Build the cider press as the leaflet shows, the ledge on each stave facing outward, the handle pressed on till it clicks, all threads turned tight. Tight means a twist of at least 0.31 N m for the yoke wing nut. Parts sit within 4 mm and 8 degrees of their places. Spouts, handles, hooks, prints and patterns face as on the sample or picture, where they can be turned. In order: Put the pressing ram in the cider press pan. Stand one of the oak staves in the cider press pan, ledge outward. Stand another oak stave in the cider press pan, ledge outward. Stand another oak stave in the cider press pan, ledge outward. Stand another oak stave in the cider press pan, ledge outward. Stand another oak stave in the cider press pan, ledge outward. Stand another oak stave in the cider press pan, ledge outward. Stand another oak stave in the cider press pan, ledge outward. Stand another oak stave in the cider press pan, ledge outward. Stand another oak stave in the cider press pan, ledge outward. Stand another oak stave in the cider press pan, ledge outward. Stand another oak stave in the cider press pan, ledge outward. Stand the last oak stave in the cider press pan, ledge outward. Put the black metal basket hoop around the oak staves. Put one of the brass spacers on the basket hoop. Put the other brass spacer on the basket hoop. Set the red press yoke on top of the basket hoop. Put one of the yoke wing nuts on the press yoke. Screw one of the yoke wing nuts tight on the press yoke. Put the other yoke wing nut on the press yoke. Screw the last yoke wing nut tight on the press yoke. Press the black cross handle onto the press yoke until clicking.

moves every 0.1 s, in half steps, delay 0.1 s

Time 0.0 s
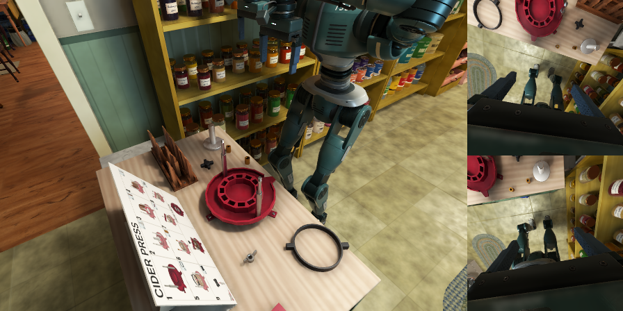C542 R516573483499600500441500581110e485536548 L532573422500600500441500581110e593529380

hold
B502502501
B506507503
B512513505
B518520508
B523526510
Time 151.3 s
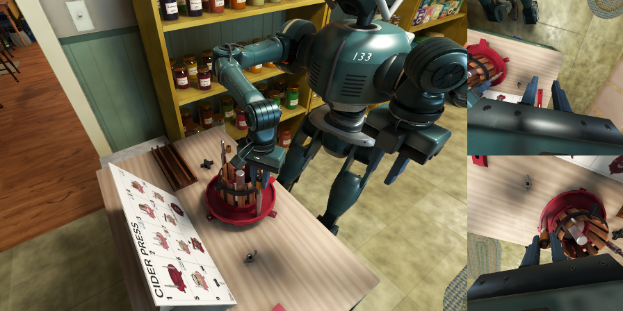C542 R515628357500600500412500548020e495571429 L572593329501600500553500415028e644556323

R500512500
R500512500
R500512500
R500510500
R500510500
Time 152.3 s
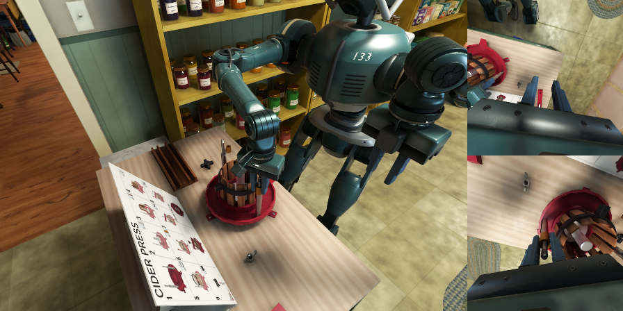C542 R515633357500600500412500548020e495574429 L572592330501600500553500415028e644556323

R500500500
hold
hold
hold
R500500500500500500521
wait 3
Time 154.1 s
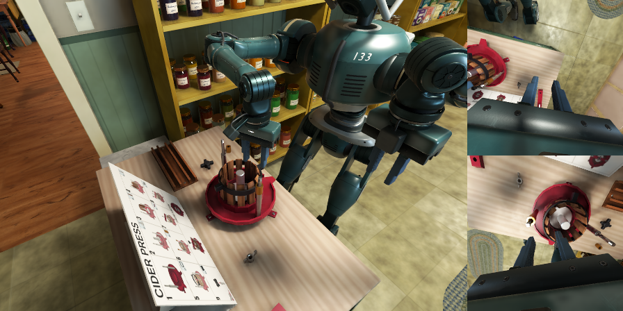C542 R512616369500600499415500552041e489565438 L572593329501600500553500415028e644556323

R468560613503516499500
R470562614500516500500
R470562614500516500500
R468560613503516499500e478522609
R468562613503516499500e487518612
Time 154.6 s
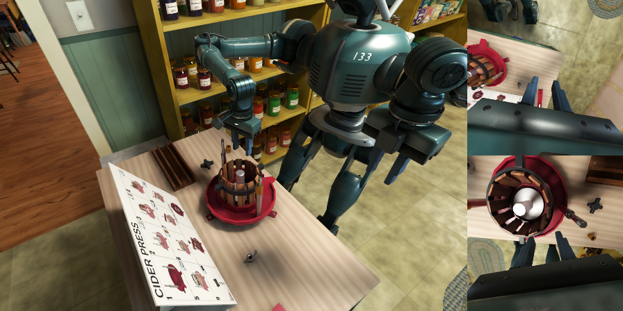C542 R504632399500600499423500564041e477572465 L572593329501600500553500415028e644556323

R468562613501516498500e496524617
R470562614500516500500
R468560613502516501500
R469562611502516501500
R471562605500514500500
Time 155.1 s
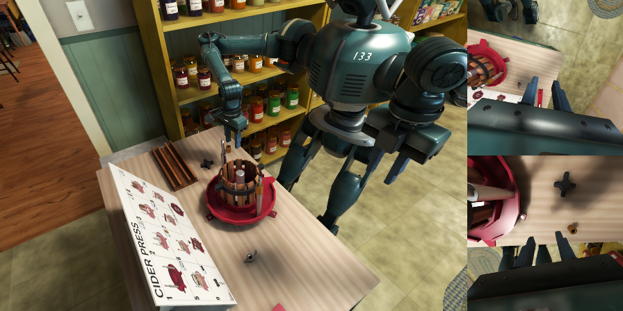C542 R496648428500600500434500575041e477578496 L572593329501600500553500415028e644556323

R475562594500512500500
R482554565502510501500
R489544535
R495528513
R498512503500500500500
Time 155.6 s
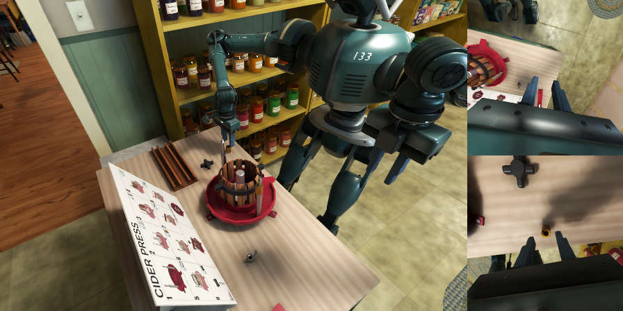C542 R491663446500600500440500580041e484583516 L572593329501600500553500415028e644556323

hold
hold
R501516498
R501532498
R500540500
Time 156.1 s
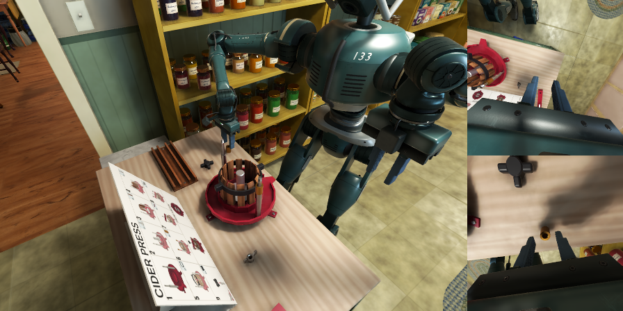C542 R491665446500600500440500580041e484583516 L572593329501600500553500415028e644556323

R500538500500502500500
R500524500
R500508500
hold
hold
R498500499500500500460
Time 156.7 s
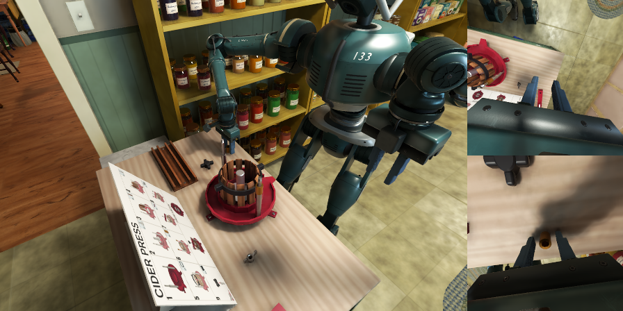C542 R491671446500600500441500581041e483585514 L572593329501600500553500415028e644556323

hold
hold
hold
hold
hold
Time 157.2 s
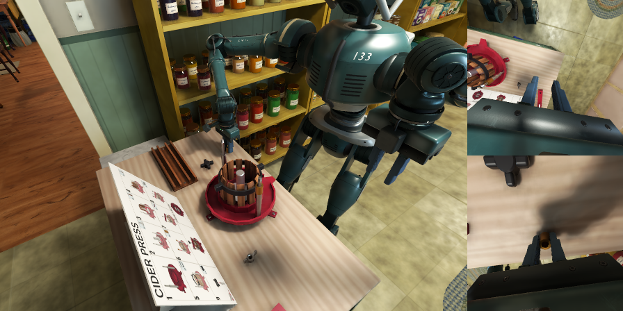C542 R490671446500600500441500581020e483585513 L572593329501600500553500415028e644556323

R500488500
R500468500
R499440497
R499412493e504470514
R498392478e498466503
R498386462500502500500e489468482
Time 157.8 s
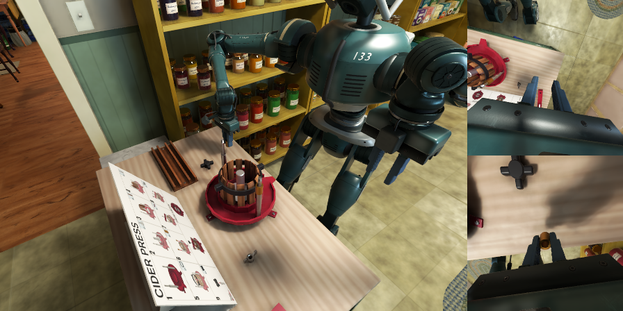C542 R490660445500600500441500581020e484582516 L572593329501600500553500415028e644556323

R497388443e481468457
R496394426501504498500
R496404413501504498500
R498418402500504500500
R497426395499504502500
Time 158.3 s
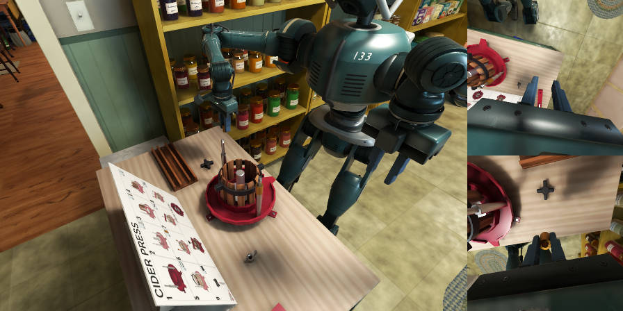C542 R490631430501600500443500582020e478573503 L572593329501600500553500415028e644555323

R496432392499506502500
R495440399e497466404
R496458417498504499500e504470420
R497478441
R498500467
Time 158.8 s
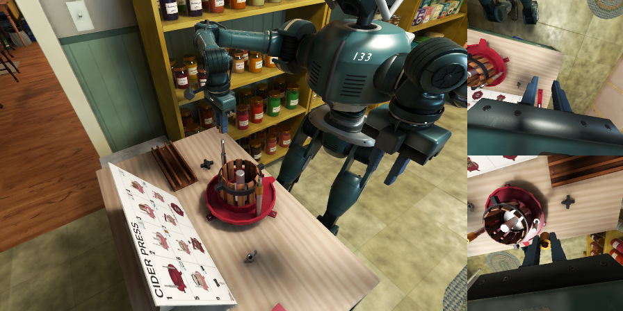C542 R489615404501600500446500584020e476565477 L572593329501600500553500415028e644556323

R499510486
R499508497
hold
hold
R500500500
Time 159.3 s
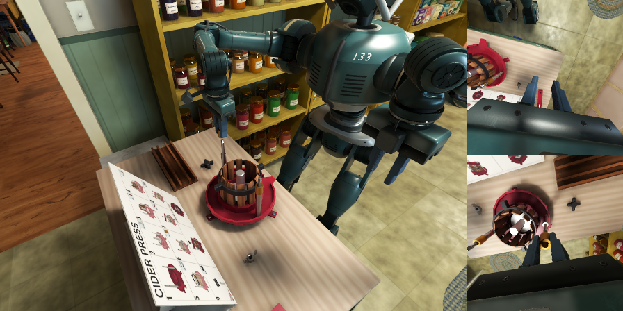C542 R489615399501600499447501585020e476565473 L572593329501600500553500415028e644556323

R500502500
R500508500
R500510500
R502512501
R502512501
R501512503
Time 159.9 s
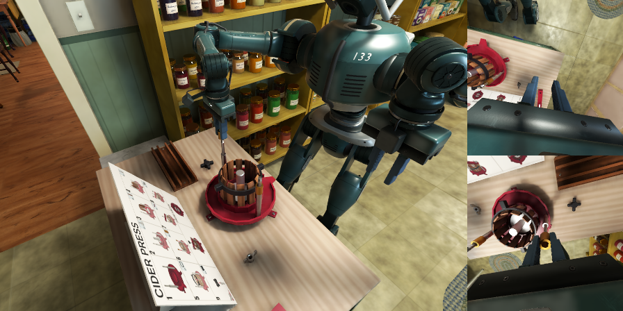C542 R489617399500600499447501585020e476565473 L572593329501600500553500415028e644556323

R499512502
R500512500
R500510500
R500510500
R500512500
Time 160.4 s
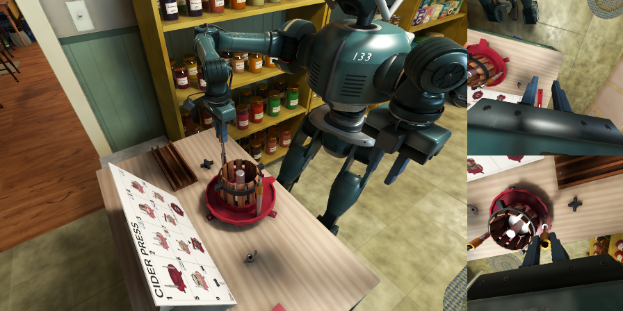C542 R489620400501600499447501585020e476567473 L572593329501600500553500415028e644556323

R500512500
R500512500
R500510500
R500510500
R500512500
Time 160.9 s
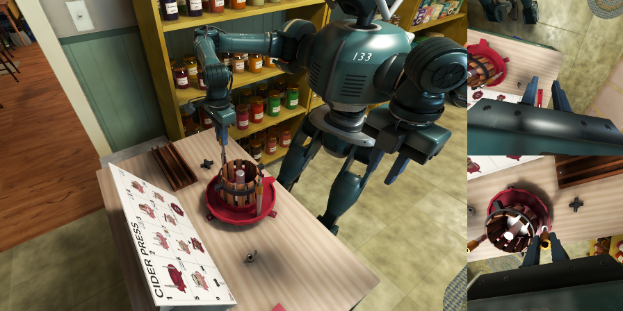C542 R489624400501600499447501585020e476569473 L572593329501600500553500415028e644556323

R500512500
R500512500
R500512500
R500512500
R500510500
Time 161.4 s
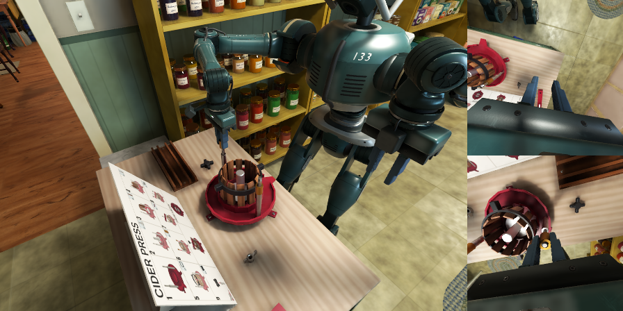C542 R489626399500600499447501585020e476570473 L572593329501600500553500415028e644556323

R500510500
R500512500
R500512500
R500512500
R500510500
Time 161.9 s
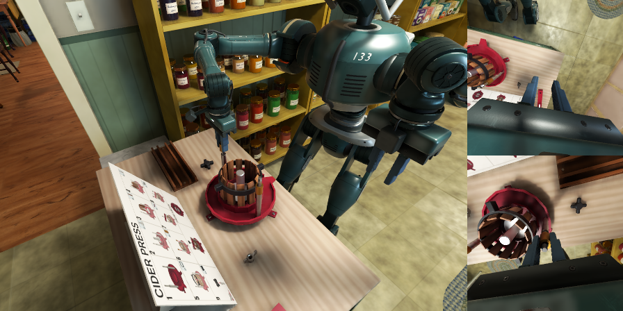C542 R489630399501600499447501585020e476571473 L572593329501600500553500415028e644556323

R500510500
R500512500
R500512500
R500512500
R500510500
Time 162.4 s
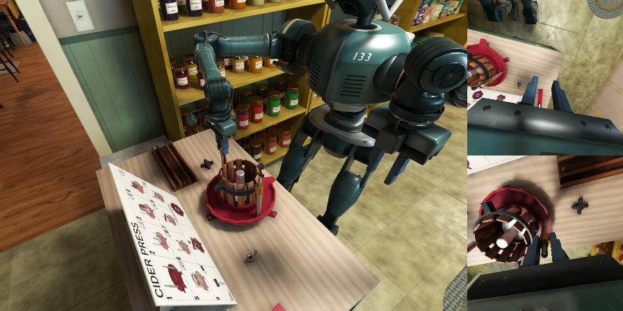C542 R489633399501600499447501585020e475573473 L572593329501600500553500415028e644556323

hold
hold
R500500500
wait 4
R500500500500500500517 L500500500500500500524
hold
